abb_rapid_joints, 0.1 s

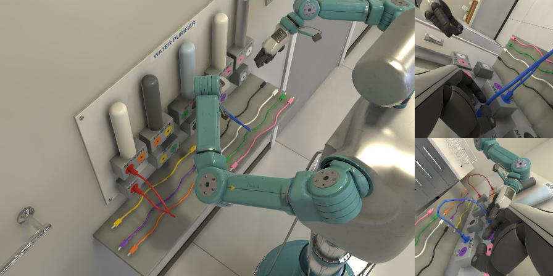R joints 58 59 -58 105 101 -52 -54, 464 -187 1179, 28 17 -94, 10 97 21, 3, tips 18 34 105, 18 60 106, 6 44 73. L joints 57 16 -54 85 60 -67 -42, 526 0 1134, 35 2 -94, -5 100 0, 1, tips 17 -35 106, 19 -57 107, 6 -44 69. Torso joints 504. Base. Camera -47 781 2273, 35 -47 -81, -80 -61 0
T_ROB_R: MoveAbsJ [58.2,58.6,-58.2,105.3,101.5,-52.3,-54.3], vmax, fine, tool0;
T_ROB_R: g_MoveTo 2.6;
T_ROB_R: Set_thumb [17.9,34.1,105.0];
T_ROB_R: Set_index [18.3,59.9,106.4];
T_ROB_R: Set_middle [6.4,43.5,73.0];
T_ROB_L: MoveAbsJ [56.9,15.7,-53.8,84.7,60.2,-67.2,-42.3], vmax, fine, tool0;
T_ROB_L: g_MoveTo 0.7;
T_ROB_L: Set_thumb [17.4,-34.7,106.0];
T_ROB_L: Set_index [18.6,-56.8,107.1];
T_ROB_L: Set_middle [6.0,-43.8,69.1];
Set_torso [503.8];
Set_base [0.0,0.0,0.0];

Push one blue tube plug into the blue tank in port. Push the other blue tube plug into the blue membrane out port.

T_ROB_R: MoveAbsJ [56.5,62.0,-57.8,111.0,100.7,-50.5,-51.7], vmax, fine, tool0;
T_ROB_R: g_MoveTo 5.7;
T_ROB_R: Set_thumb [17.8,31.8,106.1];
T_ROB_R: Set_index [18.4,62.0,107.5];
T_ROB_R: Set_middle [6.0,43.6,73.8];
T_ROB_L: MoveAbsJ [57.1,16.3,-53.6,87.3,59.9,-68.5,-40.4], vmax, fine, tool0;
T_ROB_L: g_MoveTo 6.6;
T_ROB_L: Set_thumb [17.3,-32.7,107.0];
T_ROB_L: Set_index [17.7,-61.8,108.1];
T_ROB_L: Set_middle [5.8,-43.5,73.5];
